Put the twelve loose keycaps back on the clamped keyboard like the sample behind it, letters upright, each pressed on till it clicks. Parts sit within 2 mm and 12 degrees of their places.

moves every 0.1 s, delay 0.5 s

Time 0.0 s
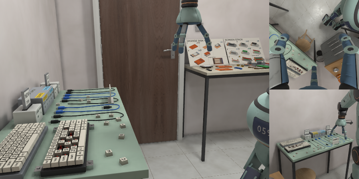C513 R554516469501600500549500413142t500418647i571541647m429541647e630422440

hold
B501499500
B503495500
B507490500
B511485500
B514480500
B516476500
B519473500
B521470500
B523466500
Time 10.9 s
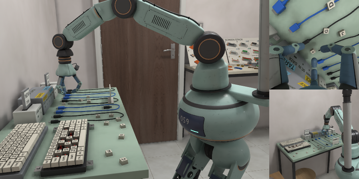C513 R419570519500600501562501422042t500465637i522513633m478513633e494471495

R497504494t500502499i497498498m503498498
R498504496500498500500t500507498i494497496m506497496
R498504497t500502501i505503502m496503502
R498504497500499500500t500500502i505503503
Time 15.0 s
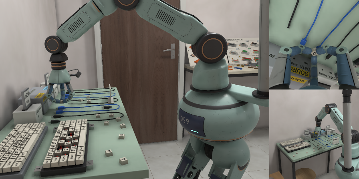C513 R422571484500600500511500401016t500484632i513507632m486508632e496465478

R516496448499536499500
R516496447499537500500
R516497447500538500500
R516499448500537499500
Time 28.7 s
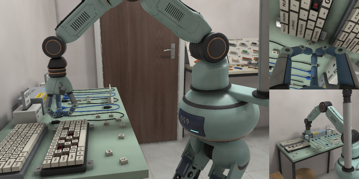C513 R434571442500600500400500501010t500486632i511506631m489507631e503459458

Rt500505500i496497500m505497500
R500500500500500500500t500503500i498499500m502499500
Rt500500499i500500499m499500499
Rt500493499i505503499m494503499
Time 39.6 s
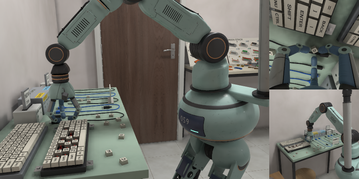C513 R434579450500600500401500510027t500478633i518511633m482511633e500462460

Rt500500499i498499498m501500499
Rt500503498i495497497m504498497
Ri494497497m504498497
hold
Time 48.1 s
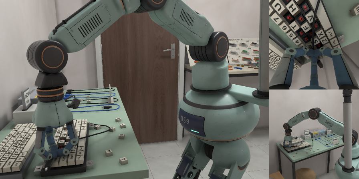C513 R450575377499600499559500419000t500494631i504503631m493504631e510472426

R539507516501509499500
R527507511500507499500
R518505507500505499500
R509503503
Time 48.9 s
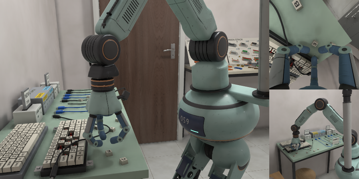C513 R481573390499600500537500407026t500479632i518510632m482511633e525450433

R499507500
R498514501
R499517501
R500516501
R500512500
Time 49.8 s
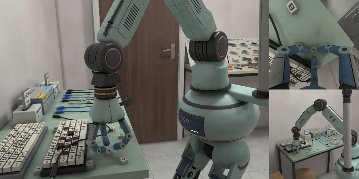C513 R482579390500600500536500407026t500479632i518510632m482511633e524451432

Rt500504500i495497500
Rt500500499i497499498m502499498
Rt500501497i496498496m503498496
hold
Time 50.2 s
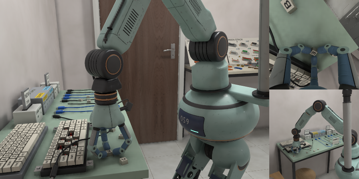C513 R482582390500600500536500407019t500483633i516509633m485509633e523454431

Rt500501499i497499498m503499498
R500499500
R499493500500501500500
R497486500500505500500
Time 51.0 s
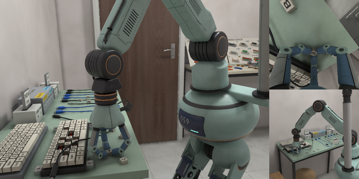C513 R482581390500600500536500407016t500484632i514508633m486507632e523454430

R473494497500542499500
R472498497500542500500
R473500497500542500500i497499498
R473500497500543500500
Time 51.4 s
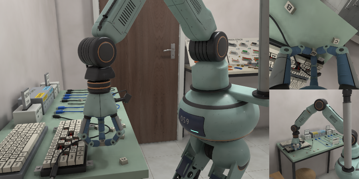C513 R476573390500600500509500400016t500484632i514508633m486507632e523451433

R473500497500542500500
R474500497500540500500
R477500498500534500500
R482501498500527500500
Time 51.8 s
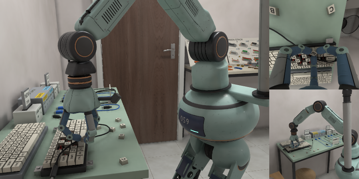C513 R465570389500600500449500414016t500484632i514508633m486507632e519455433

R488502498500519501500
R493502499499512501500
R496501500499506501500
hold
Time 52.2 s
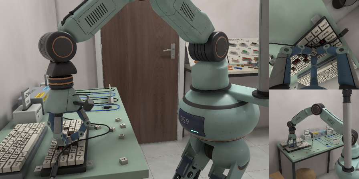C513 R453570388501600500409501459016t500484632i514508632m486507632e513462432

R500500500500500500500
hold
Rm504499498
hold
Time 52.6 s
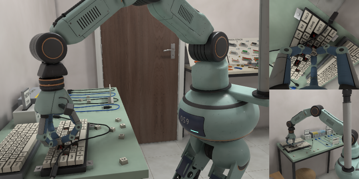C513 R448571387500600500401500483016t500484632i514508632m486507632e510466432

hold
R500503500500499500500
R501506500t500501500
R501508500500499500500
R500508500
R500506500i497498498
R500504500t500502499
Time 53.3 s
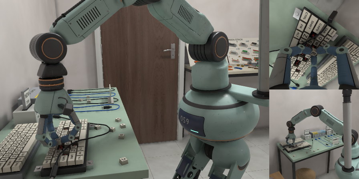C513 R448571387500600500401500484016t500484632i514508633m486508632e510466432

Rt500501499i498499499m502499499
Rt500499500i500501500m499501500
Rt500497500i502502500m498502500
Ri502502500m498502500
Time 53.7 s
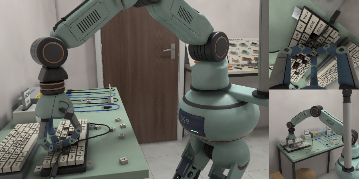C513 R449574387500600500402500482016t500484632i514508633m486508632e510467431

Ri502502500m498502500
Ri501501500
hold
hold
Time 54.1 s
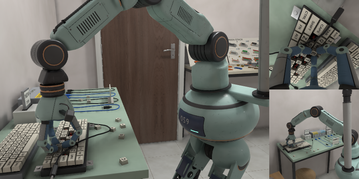C513 R449575387500600500402500482017t500484632i514507633m486508632e509468431

hold
R501498500t500505500i496498500m504498500
R502496501
Ri496498500m504497500
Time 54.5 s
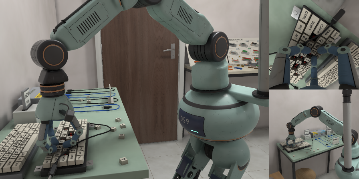C513 R449575387500600500402500482022t500481632i516509632m484510632e509468431

R500499500t500504500i496497500m504497500
Ri496497500m504497500
Rt500504500i496497500m504498500
R500501500t500504500i495498500m504498500
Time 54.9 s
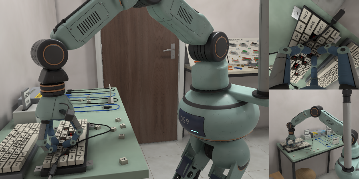C513 R449574387500600500402500482018t500484632i515509633m485509632e510467431

R500502500t500504500i495498500m504498500
R500504500t500504500i495498500m504498500
R500507500t500504500m504497500
R501510500t500502499i497498498m503498498
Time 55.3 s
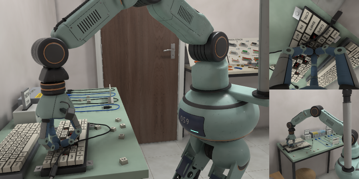C513 R449574387500600500402500482008t500488632i510506633m490506632e510467431

R501514500t500509493i487492489m513493489
R501517500501500499500t500516486i478487477m522487478
R501518501t500519484i474485472m526485473
R501517501m525486474
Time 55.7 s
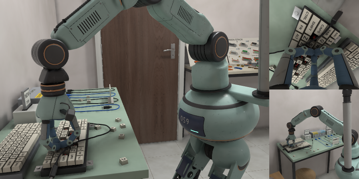C513 R449574387499600500402499482000t500492633i506504633m493504633e510467431

Ri475485474m524486475
hold
hold
R501509501
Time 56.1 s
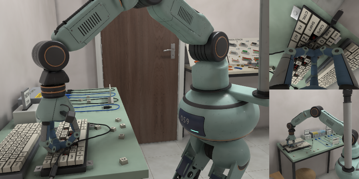C513 R449576387499600499402499482000t500494630i505504630m494504630e509468431

R501500501501498498500
R501485500502491499500
R501473499503482500500
R502475499505469499500t500510490i483490482m516491483
R502486498506459497500t500495498i501500495m499501495
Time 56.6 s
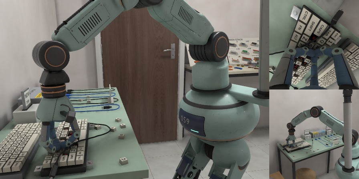C513 R449575387499600499402499482000t500494630i505504630m494504630e509468431

R501496497507454496500t500483502i514508501m486508501
R501500497507453496500t500482503i516510502m484509502
R502501497507454495500i513508503
R502501497507454493500
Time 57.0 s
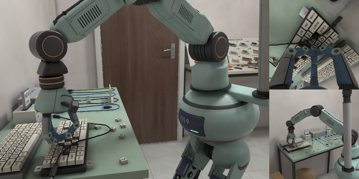C513 R449568387500600503407501464000t500494631i505503632m494503631e511466431

R501501498507454491500t500499500m498502501
R501502498506455491500
R502502497506455490500
R502501497506455488500
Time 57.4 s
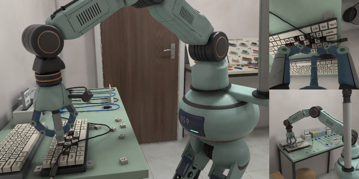C513 R450566386501599513450512414025t500478633i517510632m483510632e511468428

R501501498506455487500
R501501498506456486500
R502502498506457486500
R502502497506458485500
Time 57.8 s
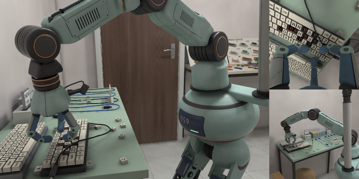C513 R450566386502597523518522404033t500475633i521512632m479512633e511473424

R501501498505464486500
R501502498504470488500
R501501499503479491500
R501500499502487494500
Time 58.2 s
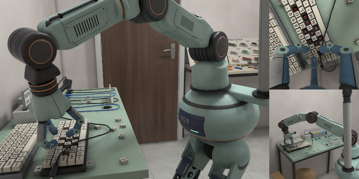C513 R451566385503594533577519439033t500475633i521512632m479513633e510480420

R500500500501494497500
hold
hold
hold
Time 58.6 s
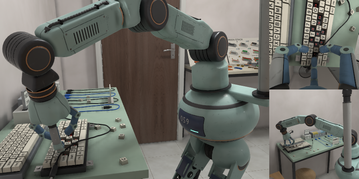C513 R451567384503591541599504484033t500475633i521512632m479513633e510487417

B501502500
B503507500
B507515500
B510523500
B513529500
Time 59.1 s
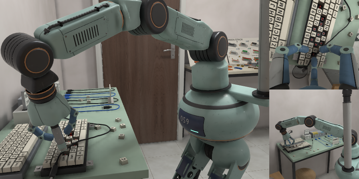C513 R451567384503591542600500492033t500475633i521512632m479513633e510489416

B514531500
B514531500
B513528500
B511524500
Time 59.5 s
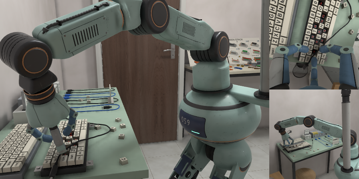C513 R452567380503591542600500492033t500475633i521512632m479513633e510489413

B508518500
B505510500
hold
hold
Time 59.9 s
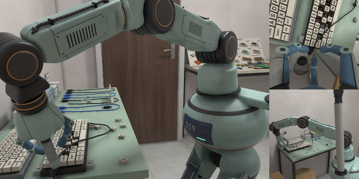C513 R453567365503591542600500492033t500475633i521512632m479513633e512489399

hold
hold
hold
hold
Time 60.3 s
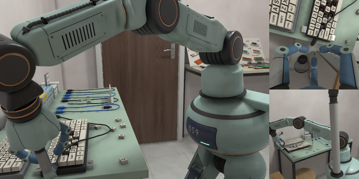C513 R454567357503591542600500492033t500475633i521512632m479513633e512489390

R500500500
hold
hold
R500506502504498502500t500502499i498499499m502499499
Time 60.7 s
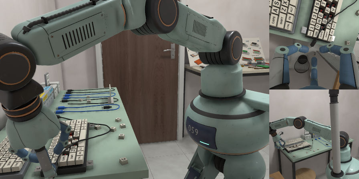C513 R454567358503591542600500492033t500475633i521512632m479513633e512489390

R501512504508497504500t500505498i496497498m505497497
R502516505512496506500t500502499i499499499m502499499
R502517506513495507500t500503499i497498498m503498498
R502514504511496505500t500498501i501501501m498501501
R501510504508498503500t500500501i498499500m501499500
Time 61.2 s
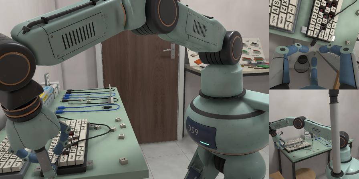C513 R453567358503590543600500492033t500476633i521512632m479513633e512489390

R500509505504499502500t500499501i501501502m499501502
R499509506
R499507506
R499507505
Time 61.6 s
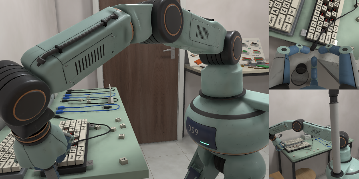C513 R454574361493582557600509500026t500479631i518510631m482510631e514494386

R499505504
R499503503
R500501501
hold
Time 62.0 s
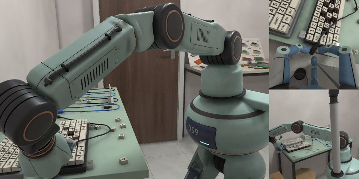C513 R454577363490578561599511502027t500478632i519511632m481511632e515498384

hold
Rt500505500i496497500m504497500
hold
Rt500505500i496497500m504497500
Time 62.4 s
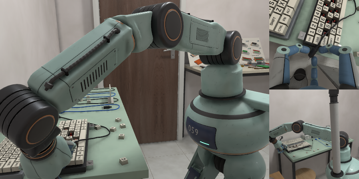C513 R453579364490578561599511502028t500478632i519511633m481511633e514497385

Rt500499500i499499500m501500500
Rt500500499i498499498m502498498
Rt500503497i495497496m505497496
Ri494497496m506497496
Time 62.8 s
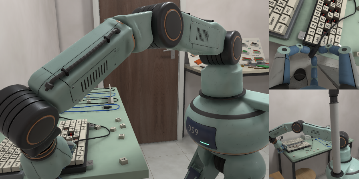C513 R454579364490578561599511502024t500480632i517510633m483510633e514497385

Rt500504498i495497497m505497497
Rt500504498i497497499m503498499
Rm501498500
Rt500505498m501497500
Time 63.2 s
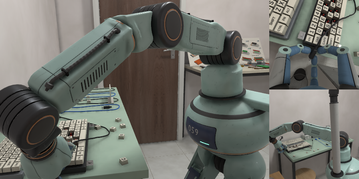C513 R454579364490578561599511502019t500481632i515509632m485508632e514497385

hold
Rt500506498i498497499
R500499500
R500492501497501499500
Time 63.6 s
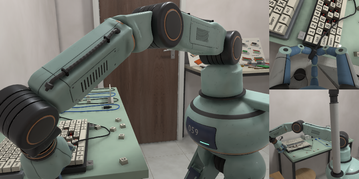C513 R454579364490578561599511502013t500483632i511507630m490507630e514497385

R500483501492502498500
R501470504486504497500
R502462508481506497500i499496499m501496499
R502458512479508497500
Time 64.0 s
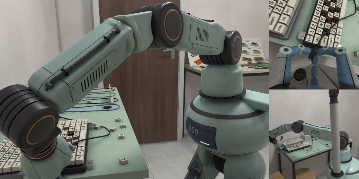C513 R454579364490578561599511502012t500484632i511507631m490507631e514497385

R501459516479510497500
R501460521483511498500
R501462526487511499500
R501465530491510500500
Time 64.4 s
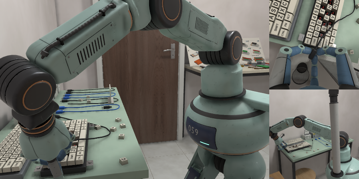C513 R454570365495587549600508496012t500484633i511508631m489507631e514486389

R500466533494510501500
R500467534496511501500
R501468535497511501500
R501468535497510502500t500506496i500496499
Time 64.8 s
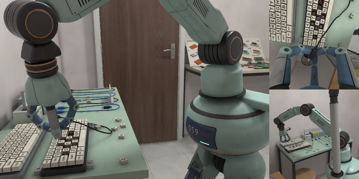C513 R455553372502597524598503480012t500484633i511507631m489507631e517461405

R501468535497510502500
R501468535498511501500
R501467535498511501500
R501468535497510501500
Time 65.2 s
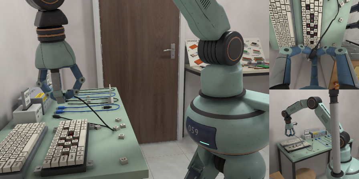C513 R456539386503599514593502464012t500484633i511507631m489507631e523447418

R501468535497510501500
R501468535497510501500i500496499m500495499
R500468535497510501500
R500469535497510500500
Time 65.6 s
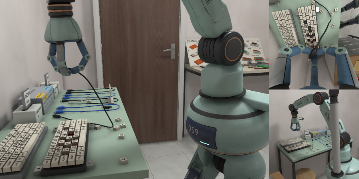C513 R457525401502600509587503450012t500484633i511507631m490507631e530437428

R500470536498511500500
R500472538499511500500
R500474540499510500500
R499477540500510500500
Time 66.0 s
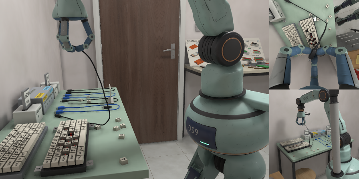C513 R458511416500600503578502437012t500484633i511507631m489507631e538431436

R499478541501510500500
R499478541501510500500
R500479542500510500500
R499480542500509500500
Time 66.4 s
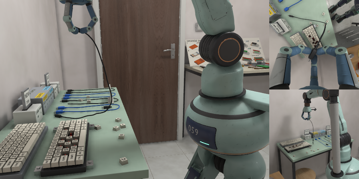C513 R458498432500600500567500425012t500484632i511507631m489506631e543428442

R499481543501509499500
R499485544501509499500
R499487545501509500500
R499490543501508500500
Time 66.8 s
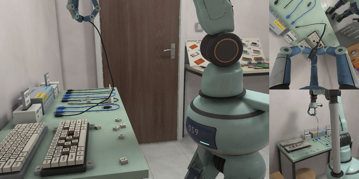C513 R458488450500600499555500416012t500484632i511507631m489506631e545427446

R499492539501507500500
R499495530500506500500
R500497519500504500500
R500498508
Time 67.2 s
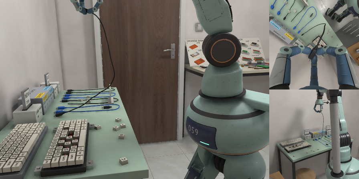C513 R458481469500600499543499410012t500484632i511507631m489506631e543428451

R500499502501500500500
hold
hold
hold
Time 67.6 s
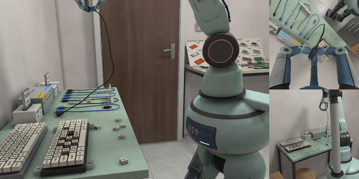C513 R458478484500600499533499406012t500484633i511507631m489506631e540429456

hold
hold
hold
R501508495500502500500
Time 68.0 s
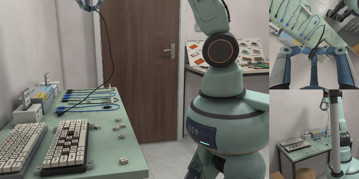C513 R458477485500600500533500406012t500484632i511507631m489506631e539429457

R502517490500503500500
R503527483500505500500
R504534478500506500500
R503538476500507500500
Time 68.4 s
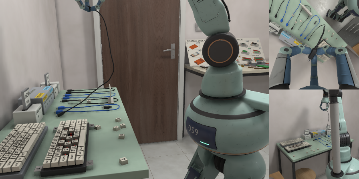C513 R458477485500600500533500406012t500484632i511507631m489506631e539429457

R502539478500507500500
R498542484500505500500
R493543490500503500500
R490544494499502500500
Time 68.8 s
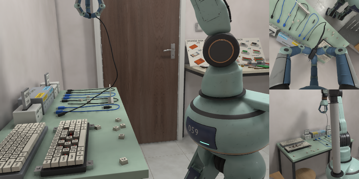C513 R459486480500600500527500404012t500484633i511507631m489506631e541428454

R489544497499502500500
R488544498
R487544497500501500500
R484542495500501501500
